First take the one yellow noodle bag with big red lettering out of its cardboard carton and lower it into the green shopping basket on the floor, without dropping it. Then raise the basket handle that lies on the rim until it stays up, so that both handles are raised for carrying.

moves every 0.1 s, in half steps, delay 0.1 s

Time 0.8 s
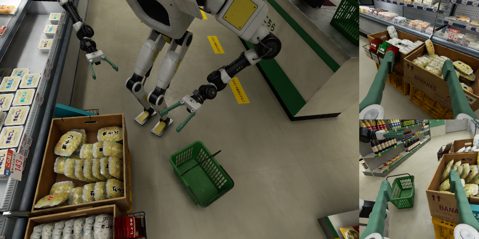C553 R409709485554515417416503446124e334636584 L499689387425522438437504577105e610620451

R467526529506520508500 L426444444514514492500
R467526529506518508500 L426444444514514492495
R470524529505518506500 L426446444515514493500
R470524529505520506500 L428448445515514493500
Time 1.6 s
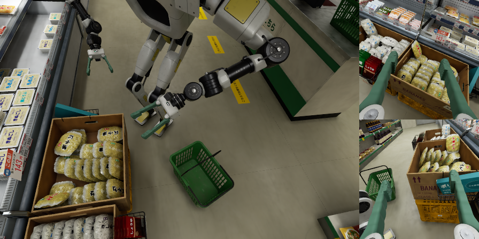C553 R396719498528526408405497470124e339636595 L468666364418541459453494588084e600615424

R476518522505514506500 L447462460509510492500e447550469
R478518520504514505500 L449462462509510492495e436550462
R478520520504514505500 L449462462511510494500e425548455
R476518522504514505500 L449462462511510494495e415542448
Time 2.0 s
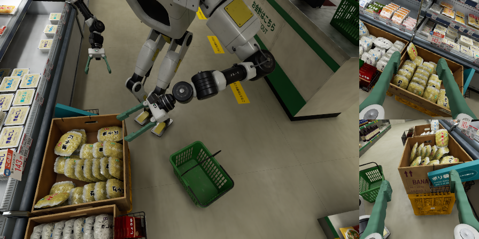C553 R390723502517530406402494480124e342637598 L456657355418547468459489591079e586626416

R476518522505514506500 L446462461512510493500e405534443
R476518522505516506500 L446462461511510491500e396522440
R476518522502516506500 L445460460509510492495e390512442
R478520523504514505500 L445458460511510494500e390496440
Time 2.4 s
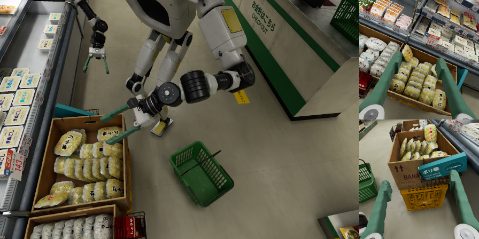C553 R385727507505534406401490491124e346639601 L444648346418553478465484592069e564631404

R478520523504514505500 L445458460511510494500e397470436
R475520523505514506500 L444458455509510492495e402454438
R475520523505516506500 L444456455509510492500e398442441
R476520524505516506500 L441456458511510491495
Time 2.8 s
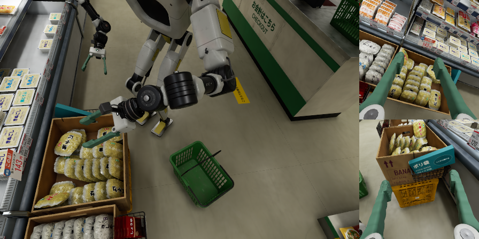C553 R380732512494537407401486501124e349641603 L432639336419558490472478593064e542623391

R479516522504514505500 L445456460509508492500
R481514518504512505500 L452462462508508494500
R484514515503510503500 L455466467508508494497e429408470
R486510511503508503500 L461468470506506495500e440406476
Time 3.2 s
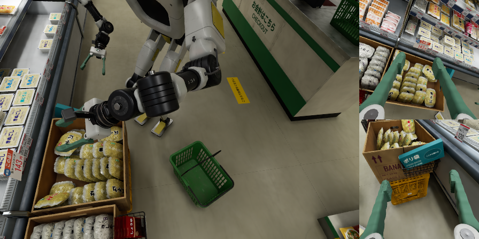C553 R376735517484539409402483510124e353643605 L420631328421562500478472593056e523604382

R488508510503506503500 L469474471505504496500e443412484
R490508510503506503500 L472478474505504496500e438412493
R495506507 L481484482e453436496
R498502504500502500500
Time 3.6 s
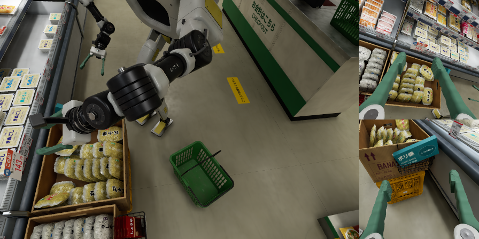C553 R373737519480540410403481513124e354644605 L414626323423563505481469593056e511585380

L500500497
R502500499
hold
hold
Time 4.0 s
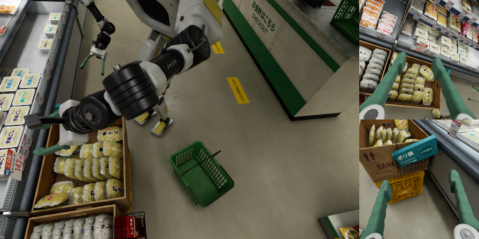C553 R373737519480540410403481514124e355644605 L414626323423564505480469593056e511585380

hold
R501504502 L502506499
R501510502e501510502 L502512499e502508499
R501518502e503516507 L500520500502500499500e505516496
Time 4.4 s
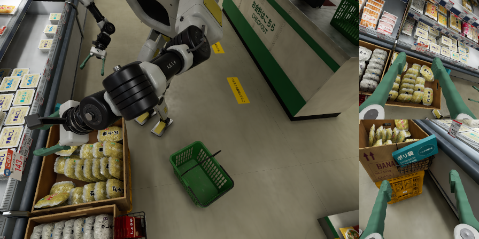C553 R374738519480540411403481514124e355645605 L414628323423564505480469593056e511586380

R500522500e504520512 L498524501e506526495
R500528500e505524509 L500530500e507534497
R501534502e505530506 L502536499e509540495
R500540500e508536507 L500542500e511544494
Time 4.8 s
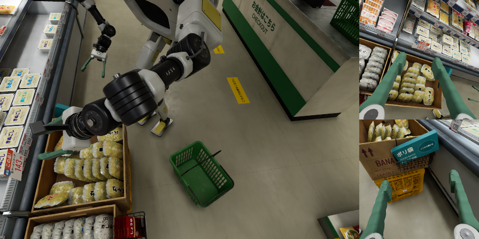C553 R374744519480540411403481514124e356651607 L414634323423564505480469593056e512593379

R500546500e509540505 L500546500e511548494
R500552500e511544504 L500550500e509552495
R501548502e508542504 L500548500e508550494
R500544500e505538503 L499544498e508548494
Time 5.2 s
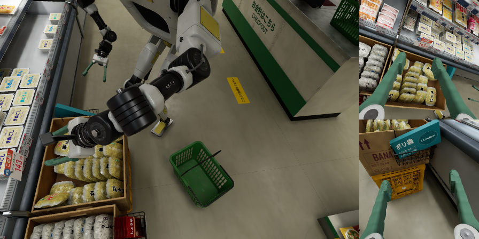C553 R374755519480540410403481513124e359660608 L414645323423564505480469593056e515604377

R499540498e503536503 L499538498e508544494
R500542500e503538503 L500542500e508546494
R500542500e501538502 L500542500e508548494
R500544500502500499500e501538502 L500544500e508550494
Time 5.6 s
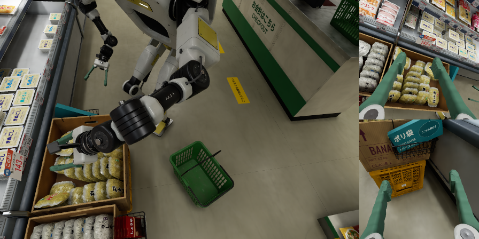C553 R374764519480540410403481514124e360669608 L414654323423564505480469593056e516615376

R500544500e503538500 L500542500e508548494
R501540502e503538500 L500542500e505546493
R501538502e501538502 L500538500e505544493
R500538500e500538500 L500538500e507544492
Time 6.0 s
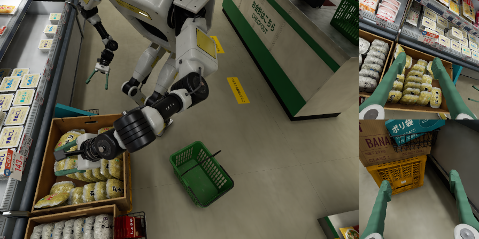C553 R374774519480540411403482513124e360678608 L414663323423564505480469593056e518625375

R499538498e500538500 L500538500e507546492
R499538498e500538500 L500540500e507546492
R501538502e500538500 L500540500e507546492
R500538500e500538500 L499540498e504546492
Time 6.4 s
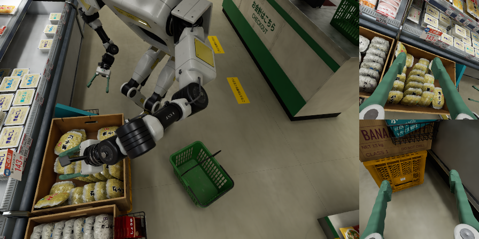C553 R374782519480540411403482513124e360686608 L414672323423564505480469593056e519635373

R500540500e500540500 L499540498e504546492
R500544500e502542499 L500544500e507550492
R500544500e502542499 L500544500e507550492
R500540500e500540500 L500542500e505548491
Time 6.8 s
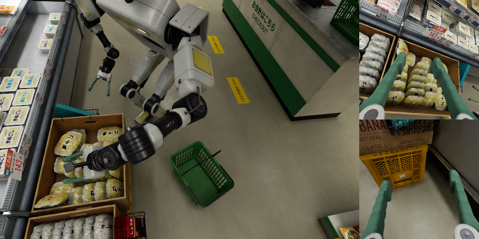C553 R374791519480540411403482513124e361695608 L414682323423564505480469593056e521646371

R500538500e497538500 L500538500e505548491
R500538500e497538500 L500538500e505548491
R500538500e497540500 L500538500e505546491
R500538500e497540500 L500538500e505546491
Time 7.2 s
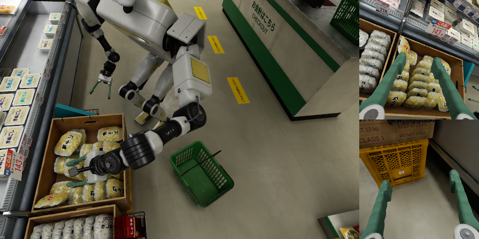C553 R374800519480540411403482513124e360703608 L414690323423564505480469593056e522657369

R499540498e499540498 L500540500e505548491
R499540498e499540498 L500538500e505548491
R500540500e500540500 L500538500e505548491
R500538500e499538498 L500536500e502548490
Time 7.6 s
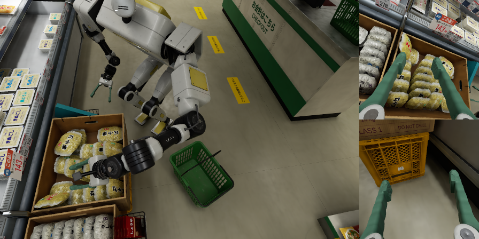C553 R374809519480540411403482513124e360712608 L414699323423564505480469593056e523667367

R500538500e499538498 L500538500e504546492
R499538498e500538497 L500538500e505544491
R500538500e502538499 L500538500e505544491
R499536498e499538498 L500536500e504544492
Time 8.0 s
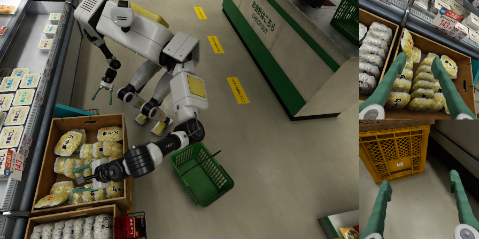C553 R374818519480540411403482513124e360720607 L414708323423564505480469593056e524677365

R499536498e500538497 L500536500e504544492
R500538500e503538497 L500536500e505542493
R500536500e503536497 L501534502e505540493
R499534498e504534499 L501532502e505538493
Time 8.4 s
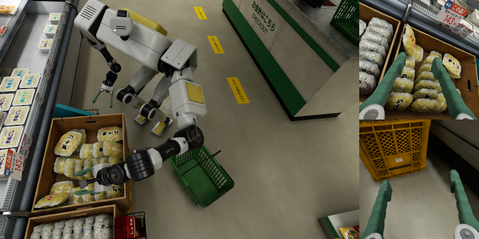C553 R374825519480540411403482513124e360728607 L414715323423564505480469593056e525687364

R499536498498500501500e506534498 L500534500e506538495
R500538500e506536498 L500536500e506538495
R500534500e504532499 L498532501e505536496
R500528500e503524500 L498526501e505530496
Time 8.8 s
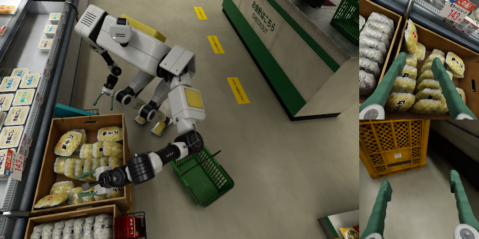C553 R373833519480539410403481514124e361736606 L414722323423564505480469593056e526695362

R500522500e506518501 L500520500e504522499
R500516500e508512501 L501516502
R500510500 L503510500
L502506499
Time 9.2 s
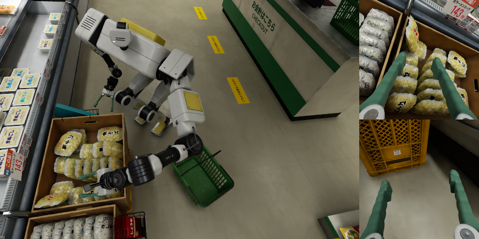C553 R373836519480539410403481514124e362738607 L414725323423564505480469593056e527698362

hold
R500502500
hold
hold
L476510489500500503500e485492494
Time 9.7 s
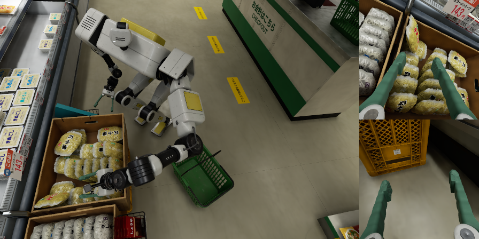C553 R373837519480539410403481514124e363739607 L414726323423564505480469593056e527698362

L449520474e460486491
L427528461503498503500e428488491
L415530455503498503500
L412534455501498504500
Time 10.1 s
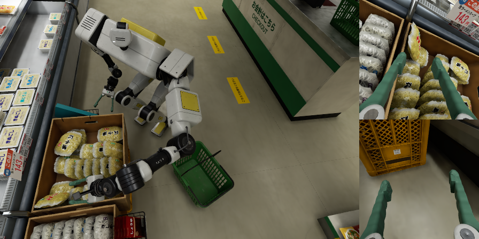C553 R373837519480540410403481514124e362739607 L400731315422562506481467592056e512695361

L411536459501498504500e398474505
L417542470e401472510
L424544482498498501500e399482515
L435542493
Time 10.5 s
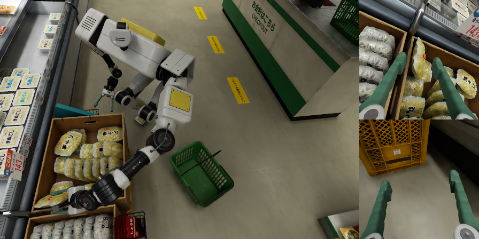C553 R373837519480540410403481514124e362739607 L382740309420560507482465592056e489689363

L446538500
L458530503
L468524502
L483512498
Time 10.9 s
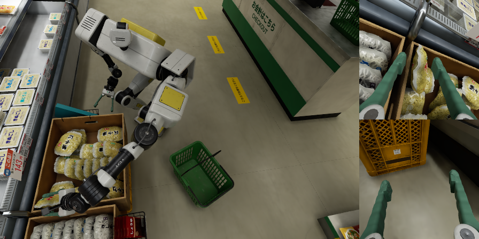C553 R373837519480540410403481514124e362739607 L372747310420560506481466592056e474688367

hold
L500500497
L499500498500500500460
L500500500500500500460
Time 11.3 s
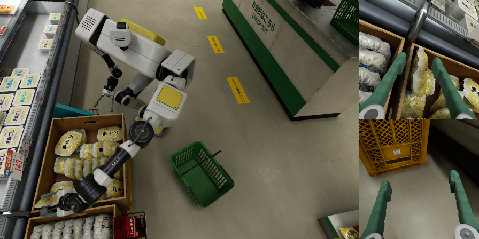C553 R373837519480540410403481514124e362739607 L372747309420560506481466592053e472687368

L500500500500500500460
L500502500500500500460
L498500501500500500465
hold
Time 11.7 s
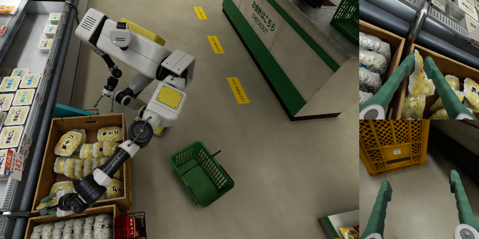C553 R373837519480540410403481514124e362739607 L372747309420560506481466592006e473687368

L500500500
hold
hold
hold
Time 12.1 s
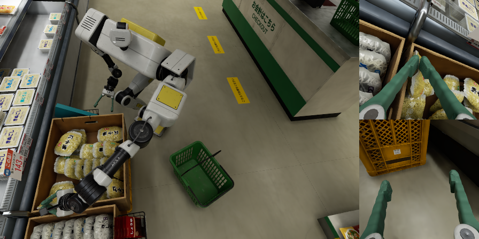C553 R373837519480540410403481514124e362739607 L372747309420560506481466592001e472687368

hold
hold
hold
hold
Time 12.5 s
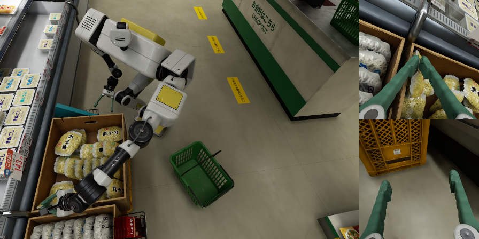C553 R373837519480540410403481514124e362739607 L372747309420560506481466592001e472687368

hold
hold
hold
hold
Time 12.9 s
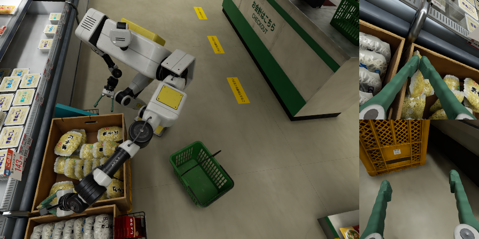C553 R373837519480540410403481514124e362739607 L372747309420560506481466592001e472687368

hold
hold
hold
hold
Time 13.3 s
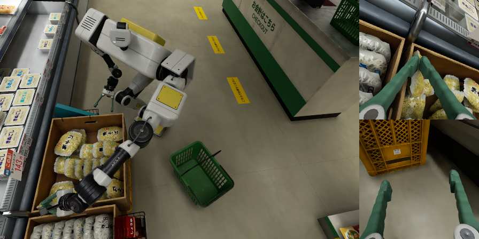C553 R373837519480540410403481514124e362739607 L372747309420560506481466592001e472687368

hold
hold
hold
hold
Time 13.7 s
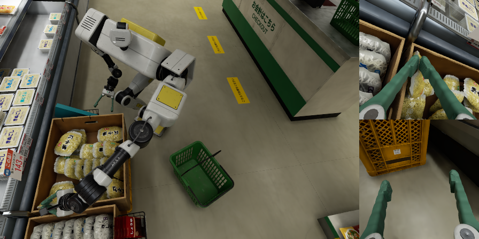C553 R373837519480540410403481514124e362739607 L372747309420560506481466592001e472687368

hold
hold
hold
hold
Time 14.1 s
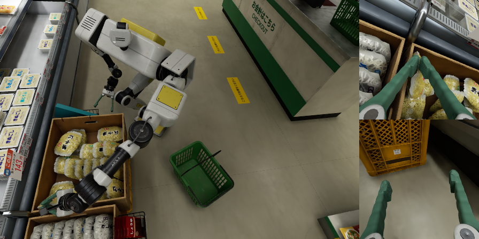C553 R373837519480540410403481514124e362739607 L372747309420560506481466592001e472687368

hold
hold
hold
hold
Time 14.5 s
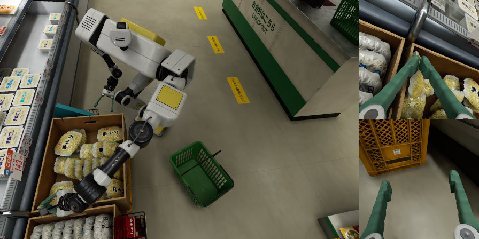C553 R373837519480540410403481514124e362739607 L372747309420560506481466592001e472687368

hold
hold
hold
hold
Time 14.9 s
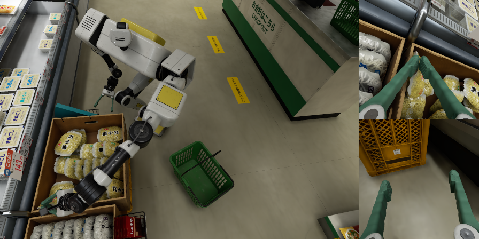C553 R373837519480540410403481514124e362739607 L372747309420560506481466592000e472687368

hold
hold
hold
hold
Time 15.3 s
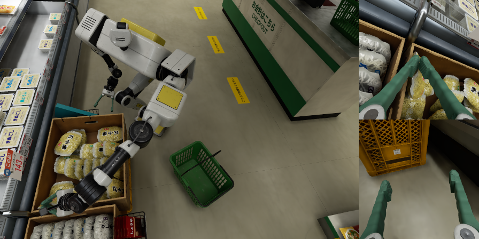C553 R373837519480540410403481514124e362739607 L372747309420560506481466592001e472687368

hold
hold
hold
hold
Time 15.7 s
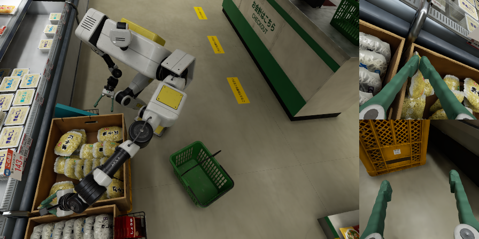C553 R373837519480540410403481514124e362739607 L372747309420560506481466592001e472687368

hold
hold
hold
hold
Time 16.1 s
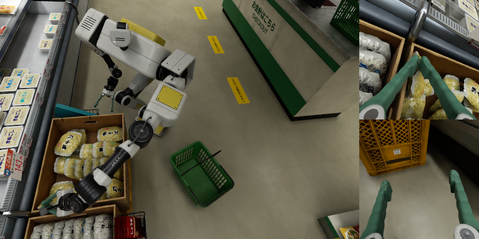C553 R373837519480540410403481514124e362739607 L372747309420560506481466592001e472687368

L501474502
L501450504
L504432505
L506426508500500500500
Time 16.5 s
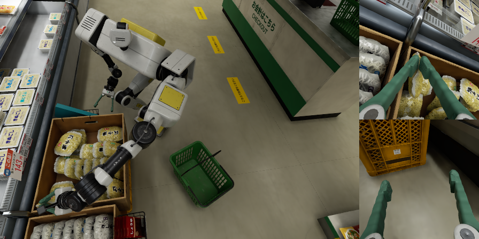C553 R373837519480540410403481514124e362739607 L372738310420560505481466592001e477685366

L514414512
L522406518500500503500
L528400522501500504500
L534402524501500504500
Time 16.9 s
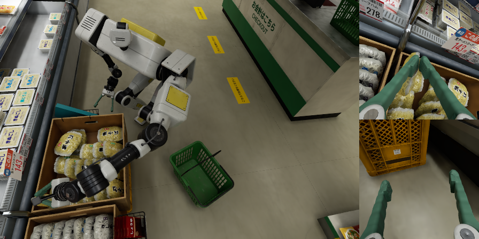C553 R373837519480539410403481514124e362739607 L376719313419559504480466592001e490682362

L547410526501500504500
L563420531
L580442533504500502500
L590462535e604496496
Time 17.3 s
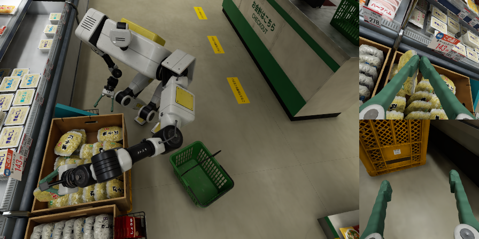C553 R373837519480539410403481514124e362739607 L392701320418558503479465592001e507681359

L598482536506502501500e615498503
L603492535508504501500
L602502534
L602504534507502499500
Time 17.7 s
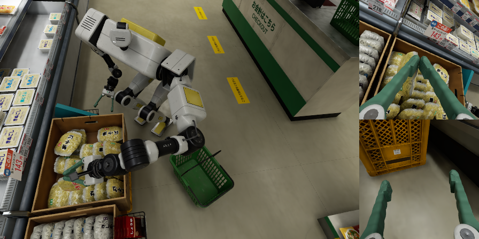C553 R373837519480540410403481514124e362739607 L411699327418557506480463591001e530683361

L604504534507502499500
L604504534506502498500
L603506533506502498500
L603506533507504499500
